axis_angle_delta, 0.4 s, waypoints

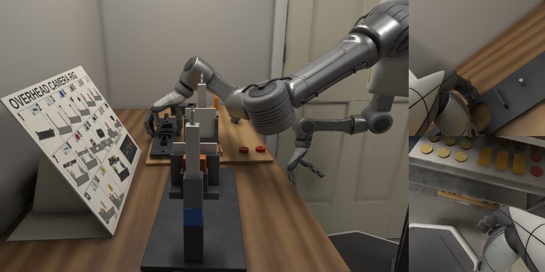R 300 -20 556, -62 1 -78, 73 36 -58, 104, tips 9 -10 133, 25 112 135, 7 113 135, -11 113 131. L 675 424 831, 0 0 -100, -81 -59 0, 67, tips 12 -8 134, 26 -91 135, 7 -91 135, -11 -45 63. Base. Camera 7 1220 1177, 51 -79 -33, -84 -54 0

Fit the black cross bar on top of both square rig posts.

right position: 0.0 0.0 0.0; thumb: 0.0 0.0 0.0; index: 0.0 0.0 0.0; ring: 0.0 0.0 0.0
left position: 0.0 0.0 4.6; rotation: -0.13 -0.06 -0.99 0.1; gripper: 5.2; thumb: 0.1 -2.4 -0.2; index: -0.1 1.2 -0.1; middle: 0.0 1.2 -0.2; ring: 0.0 -0.2 -0.3
base: 0.0 0.0 0.0
